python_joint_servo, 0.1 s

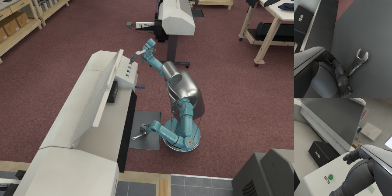R joints 126 59 -29 115 -87 106 -132, 469 -270 1125, 30 23 -93, 92 17 34, 96, tips 15 -12 123, 21 106 124, 4 106 125. L joints 51 68 -9 119 90 -78 -39, 537 319 806, 27 11 -96, -36 93 0, 3, tips 18 -33 107, 18 -58 108, 6 -45 63. Torso joints 71. Camera 707 1205 2094, -16 -70 -69, -98 21 1
right.servo_j([2.204, 1.038, -0.508, 2.015, -1.526, 1.859, -2.312])
right.gripper.move(0.096)
right.move_thumb(0.015, -0.012, 0.123)
right.move_index(0.021, 0.106, 0.124)
right.move_middle(0.004, 0.106, 0.125)
left.servo_j([0.891, 1.181, -0.164, 2.075, 1.577, -1.362, -0.682])
left.gripper.move(0.003)
left.move_thumb(0.018, -0.033, 0.107)
left.move_index(0.018, -0.058, 0.108)
left.move_middle(0.006, -0.045, 0.063)
torso.move(0.071)

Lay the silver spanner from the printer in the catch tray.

left.servo_j([0.891, 1.180, -0.165, 2.074, 1.577, -1.363, -0.682])
left.gripper.move(0.000)
left.move_thumb(0.018, -0.037, 0.104)
left.move_index(0.019, -0.053, 0.105)
